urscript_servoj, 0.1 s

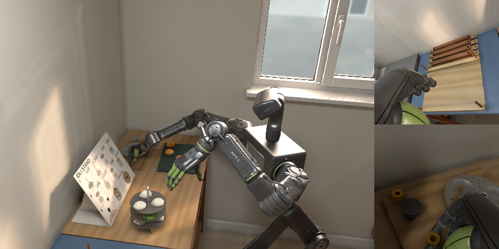R joints 71 70 -89 76 43 -53 115, 553 -588 30, 41 8 -91, 19 -98 0, 6, tips 15 32 124, 15 63 125, 7 44 69, -10 41 62, -22 39 56. L joints 114 41 -69 91 81 -103 47, 502 202 423, 0 0 -100, -100 0 0, 96, tips 15 12 123, 21 -106 124, 4 -106 125, -13 -107 122, -28 -104 102. Torso joints 397. Base. Camera 869 1217 1194, -30 -84 -45, -94 33 3
servoj([1.2381, 1.2298, -1.5520, 1.3253, 0.7526, -0.9334, 2.0009]) # right
rq_move(239) # right
set_thumb([0.015, 0.032, 0.124]) # right
set_index([0.015, 0.063, 0.125]) # right
set_middle([0.007, 0.044, 0.069]) # right
set_ring([-0.010, 0.041, 0.062]) # right
set_little([-0.022, 0.039, 0.056]) # right
servoj([1.9968, 0.7236, -1.2056, 1.5963, 1.4092, -1.7916, 0.8262]) # left
rq_move(0) # left
set_thumb([0.015, 0.012, 0.123]) # left
set_index([0.021, -0.106, 0.124]) # left
set_middle([0.004, -0.106, 0.125]) # left
set_ring([-0.013, -0.107, 0.122]) # left
set_little([-0.028, -0.104, 0.102]) # left
set_torso([0.397])
set_base([0.000, 0.000, 0.0000])

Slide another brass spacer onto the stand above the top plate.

servoj([1.2759, 1.2747, -1.5261, 1.4338, 0.7654, -0.9926, 1.9608]) # right
rq_move(255) # right
set_thumb([0.016, 0.038, 0.123]) # right
set_index([0.016, 0.057, 0.124]) # right
set_middle([0.007, 0.044, 0.068]) # right
set_ring([-0.010, 0.041, 0.060]) # right
set_little([-0.021, 0.040, 0.055]) # right
servoj([1.9970, 0.7249, -1.2051, 1.5977, 1.4097, -1.7918, 0.8265]) # left
set_base([0.000, 0.000, -0.0002])
